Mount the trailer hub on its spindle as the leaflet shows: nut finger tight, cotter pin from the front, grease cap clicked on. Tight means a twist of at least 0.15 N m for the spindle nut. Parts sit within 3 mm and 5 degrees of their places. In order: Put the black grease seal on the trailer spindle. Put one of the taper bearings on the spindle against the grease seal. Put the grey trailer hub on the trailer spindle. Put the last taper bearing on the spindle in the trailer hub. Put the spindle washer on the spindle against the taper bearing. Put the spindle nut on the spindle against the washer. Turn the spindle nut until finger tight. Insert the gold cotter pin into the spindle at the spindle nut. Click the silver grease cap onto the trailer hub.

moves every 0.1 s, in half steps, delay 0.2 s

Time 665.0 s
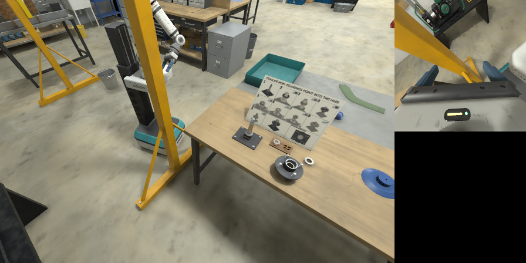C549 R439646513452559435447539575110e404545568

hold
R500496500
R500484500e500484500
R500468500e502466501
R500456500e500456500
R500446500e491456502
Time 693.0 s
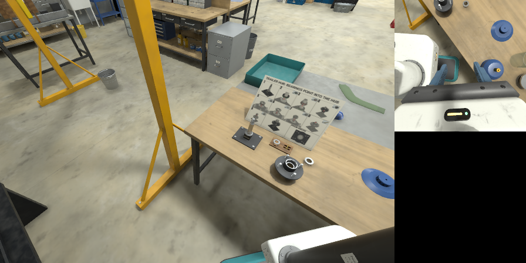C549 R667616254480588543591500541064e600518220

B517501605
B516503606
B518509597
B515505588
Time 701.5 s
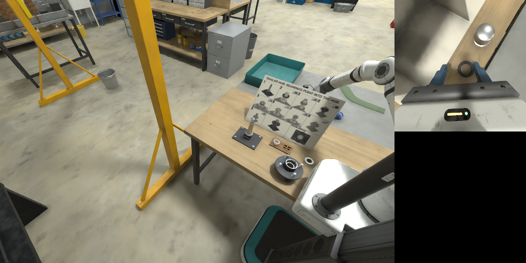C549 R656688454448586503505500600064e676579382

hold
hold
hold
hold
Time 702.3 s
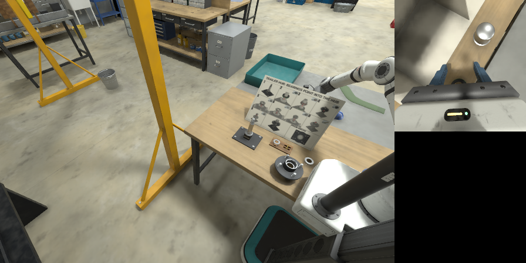C549 R658688454448586503505500600064e678579382

R535530495
R515538498
R502534499
R501522498
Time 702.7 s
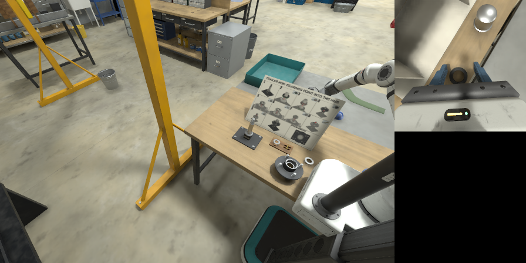C549 R665693453448585503505500600064e681582382

R501514498
R500510500
R500512500
hold
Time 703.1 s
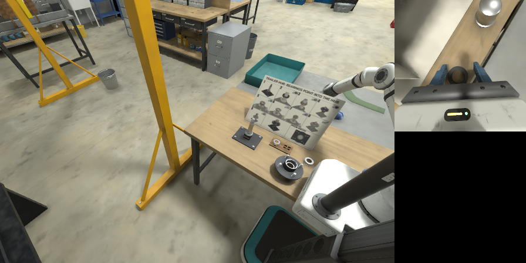C549 R666697453448585503505500600064e682585383

hold
R504502499
R509496496
R517494490
R520494487
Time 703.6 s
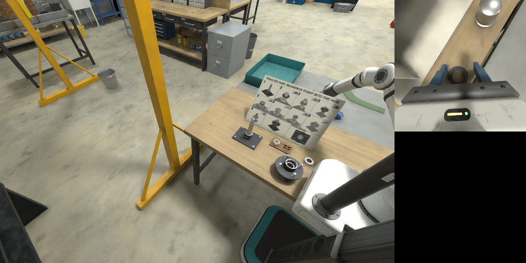C549 R666697453448585503505500600064e683585383

R515500490
R507506498
R502506501
R500502500
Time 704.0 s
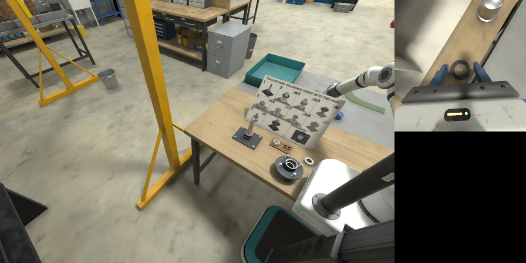C549 R669697451448585503505500600064e684584382

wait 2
R500502500500500500460
R500502500500500500460
R500502500501500498460
hold
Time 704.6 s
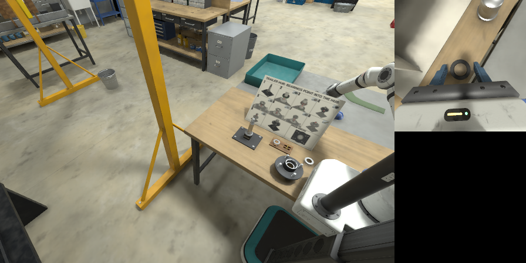C549 R669697451448585503505500600064e684585382

R498502499500500500460
R498502499500500500490
R498502501500500500490
R498502499500500500490
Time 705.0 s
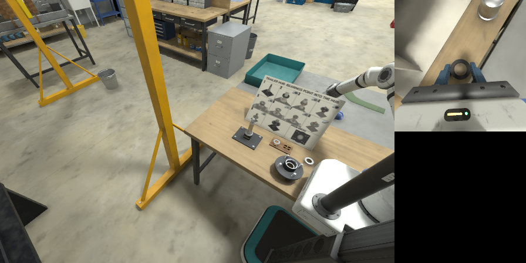C549 R670697451449586503505500600048e684584382

R498494499
R498480501
R499454502500502500500
R500426500
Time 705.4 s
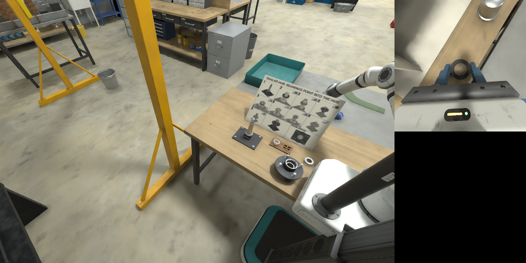C549 R669695451449586503505500600048e684583382

R500406500500504500500
R500396500
R500394500500502500500
R500394500499502502500
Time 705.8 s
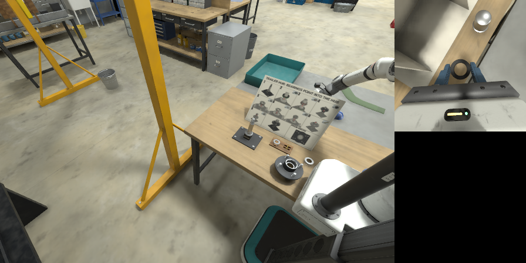C549 R669677451449586504508500600048e683571377

R499394502499504502500
R499394502
R498394499498504499500
R495394496
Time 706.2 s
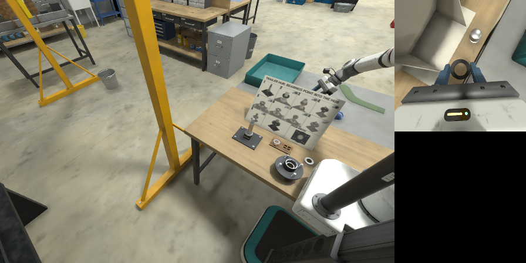C549 R669655451449586505510500600048e681559370

R486398490500504500500
R475402478500504500500
R458414465500504500500
R443432453500504500500
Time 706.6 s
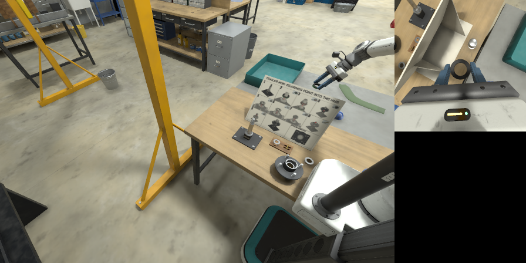C549 R667633449449586507513500599048e678548361

R432458441500504500500
R425478433499504502500
R422494432
R419504433500504500500
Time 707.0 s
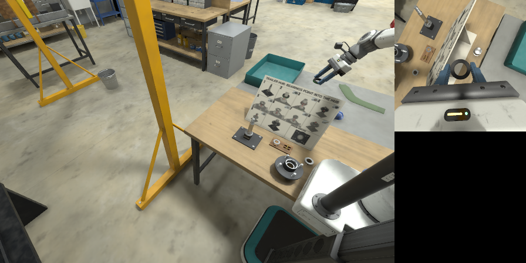C549 R653623437449586509516500599048e671536348

R417510435
R414510438500504500500
R412510444
R411510448498502501500
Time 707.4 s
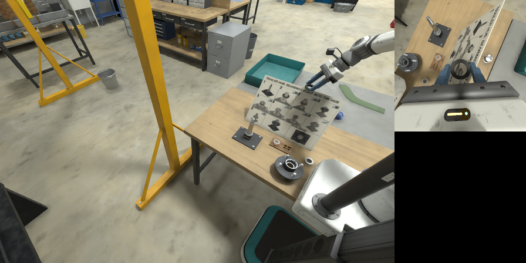C549 R636625423450586510519499598048e663529337

R407510453498504499500
R404510458500504500500
R402510466
R400510472499502502500
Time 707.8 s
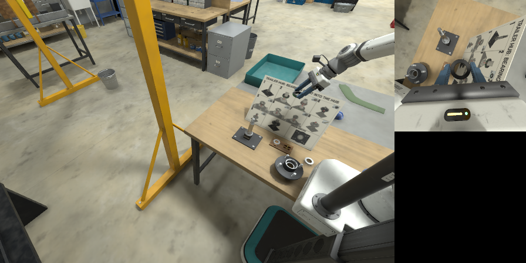C549 R616627413450586511521500598048e656526330

R398512477499504502500
R397512481
R398516486502504501500
R399526490
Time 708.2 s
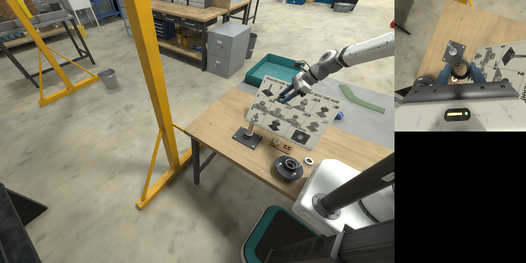C549 R595630408450586512523500597048e649526329

R405540490500504500500
R415556490
R434566492
R458574494
